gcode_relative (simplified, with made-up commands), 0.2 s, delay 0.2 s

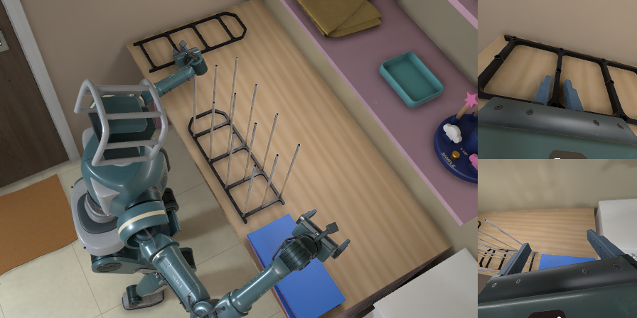R 513 -413 446, 74 36 -57, 44 -90 0, 110. L 379 667 26, -17 87 -46, 98 19 -1, 26. Base. Camera 8 -785 1728, 23 44 -87, 94 -32 8

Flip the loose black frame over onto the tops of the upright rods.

T2 G91 G1 X-0.4 Y-0.1 Z-0.9
